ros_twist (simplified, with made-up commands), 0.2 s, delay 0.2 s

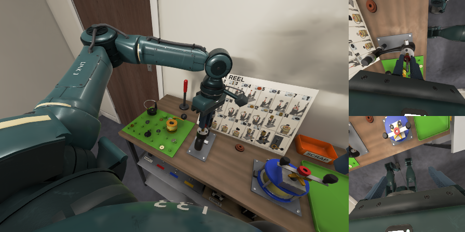R 317 -154 317, 0 0 -100, 0 -100 0, 110. L 417 155 180, 0 0 -100, -97 24 0, 17. Base. Head 37 40. Camera 97 51 483, 61 46 -64, 60 -80 0

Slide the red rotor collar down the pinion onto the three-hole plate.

right_twist: {linear: {x: 0.000, y: 0.000, z: 0.000}, angular: {x: 0.00, y: 0.00, z: 0.00}}
right_gripper: {position: 0.110}
left_twist: {linear: {x: 0.000, y: -0.001, z: -0.024}, angular: {x: 0.00, y: 0.00, z: 0.00}}
left_gripper: {position: 0.000}
cmd_vel: {linear: {x: 0.000, y: 0.000}, angular: {z: 0.00}}
head: {pan: 0.00, tilt: 0.00}
